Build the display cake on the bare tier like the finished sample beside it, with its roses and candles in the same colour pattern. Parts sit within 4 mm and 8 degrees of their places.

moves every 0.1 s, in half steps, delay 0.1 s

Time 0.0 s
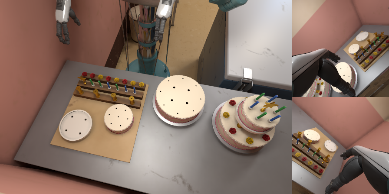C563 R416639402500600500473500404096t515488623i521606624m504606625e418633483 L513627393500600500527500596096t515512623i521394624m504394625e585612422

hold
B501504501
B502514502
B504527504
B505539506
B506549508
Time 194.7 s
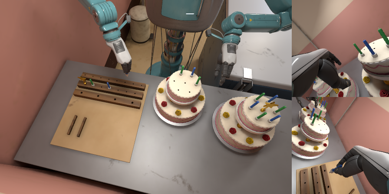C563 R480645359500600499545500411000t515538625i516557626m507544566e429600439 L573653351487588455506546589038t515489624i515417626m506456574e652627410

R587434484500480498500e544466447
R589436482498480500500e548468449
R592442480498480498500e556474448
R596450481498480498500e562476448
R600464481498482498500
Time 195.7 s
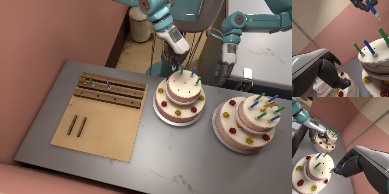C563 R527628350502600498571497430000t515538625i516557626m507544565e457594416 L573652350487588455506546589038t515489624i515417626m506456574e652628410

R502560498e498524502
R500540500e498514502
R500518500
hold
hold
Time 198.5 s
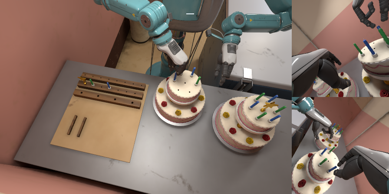C563 R523636351503600498571496429007t515531625i515563626m507542568e453598418 L573653350487588455506546589038t515489624i515417626m506456574e652628410

R413490518502510500500m500500502e437492538
R402502519502510500500m500500502e433500545
R398518521502510500500m500500502e434508550
R400528519502508502500
R402538519502510502500m499501502
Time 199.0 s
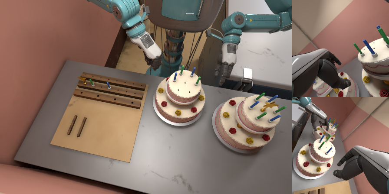C563 R498638356503600498564497424007t515531625i515564626m507542572e436599430 L573653350487588455506546589038t515489624i515417626m506456574e652628410

R404544519502512500500
R406548520500512500500
R409550518500510502500m500501501
R411552518502510502500m500501501
R411552518502510502500m500501501e470508550
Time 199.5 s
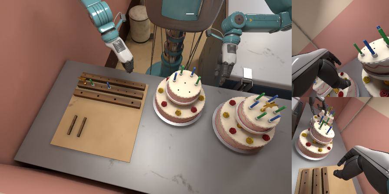C563 R473651361502600499556498417008t515531625i515564626m506543573e425605444 L573653351487588455506546589038t515489624i515417626m506456574e652628410

R408552520500510500500
R406552520500512500500
R409554518502512502500
R409552518502510502500
R411552518500510502500
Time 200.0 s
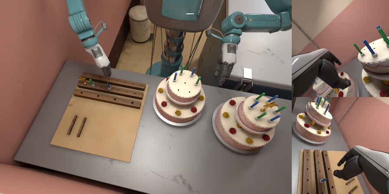C563 R449665366501600499548499412008t515531625i515564626m506544574e420608456 L573653350487588455506546589038t515489624i515417626m506456574e652627410

R411552518500510502500
R417548518502510500500
R427542515502508500500
R447530510500506502500
R468518506500504502500
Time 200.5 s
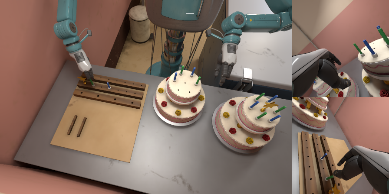C563 R428676370500600500541500409008t515531625i515564626m506544574e419612460 L573653350487588455506546589038t515489624i515417626m506456574e652627410

R484508503
hold
hold
hold
hold
R502512500
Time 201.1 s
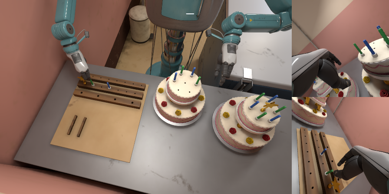C563 R426678370500600500540500408008t515531625i515564626m506544574e419612461 L573653350487588455506546589038t515489624i515417626m506456574e652627410

R502528500e504508494
R500548500e509516491
R500558500e511522489
R502550500
R500532500
